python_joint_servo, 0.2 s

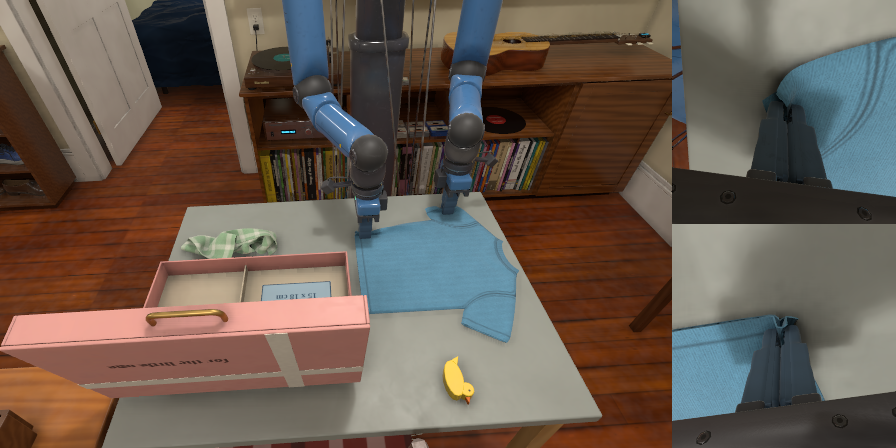R joints -20 0 96 0 -96 -69, 413 -94 14, 0 -1 -100, -100 0 0, 5. L joints -18 -13 108 0 -96 -72, 342 130 15, 0 0 -100, 100 0 0, 5. Torso joints 721. Base. Camera 1083 -191 662, -74 3 -68, 6 100 -2
right.servo_j([-0.354, 0.000, 1.671, -0.005, -1.677, -1.213])
right.gripper.move(0.005)
left.servo_j([-0.312, -0.221, 1.891, 0.004, -1.669, -1.261])
left.gripper.move(0.005)
torso.move(0.721)
base.move(0.000, 0.000, 0.000)

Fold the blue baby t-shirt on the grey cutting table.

right.servo_j([-0.352, 0.006, 1.655, -0.006, -1.670, -1.215])
right.gripper.move(0.007)
left.servo_j([-0.310, -0.213, 1.879, 0.004, -1.663, -1.262])
left.gripper.move(0.006)
